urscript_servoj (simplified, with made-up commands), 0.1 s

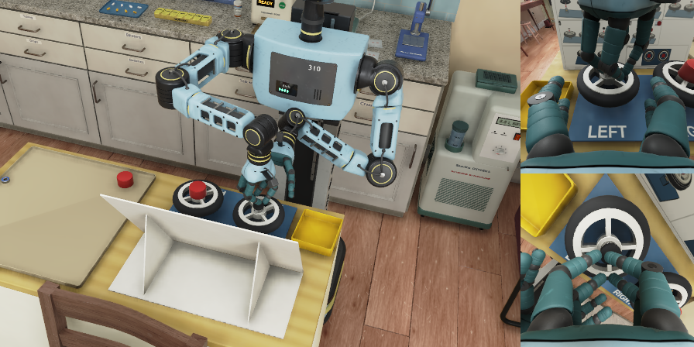R joints 89 20 -89 95 -92 91 -62, 449 -20 108, 1 0 -100, 72 -69 1, 3, tips 19 -15 130, 19 4 125, -19 9 128, -19 -9 128. L joints 17 14 -77 130 -47 -97 153, 387 -5 108, 93 -1 -37, -1 -100 0, 112, tips 19 66 131, 19 -66 131, -19 -66 131, -19 66 131. Torso joints 690. Base. Camera 1495 290 1112, -73 -21 -64, -31 95 4
right: servoj([1.5502, 0.3553, -1.5480, 1.6540, -1.5995, 1.5836, -1.0804])
right: rq_move(249)
right: set_thumb([0.019, -0.015, 0.130])
right: set_index([0.019, 0.004, 0.125])
right: set_middle([-0.019, 0.009, 0.128])
right: set_ring([-0.019, -0.009, 0.128])
left: servoj([0.3043, 0.2513, -1.3395, 2.2645, -0.8120, -1.7004, 2.6705])
left: rq_move(0)
left: set_thumb([0.019, 0.066, 0.131])
left: set_index([0.019, -0.066, 0.131])
left: set_middle([-0.019, -0.066, 0.131])
left: set_ring([-0.019, 0.066, 0.131])
set_torso([0.690])
set_base([0.000, 0.000, 0.0000])

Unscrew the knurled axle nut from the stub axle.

right: servoj([1.5472, 0.3542, -1.5548, 1.6056, -1.5962, 1.5791, -1.7949])
right: rq_move(255)
right: set_thumb([0.019, -0.009, 0.128])
right: set_index([0.019, 0.008, 0.129])
right: set_middle([-0.019, 0.008, 0.128])
right: set_ring([-0.019, -0.007, 0.128])
left: servoj([0.3052, 0.2510, -1.3365, 2.2631, -0.8085, -1.6990, 2.6700])
set_base([0.000, 0.000, 0.0003])
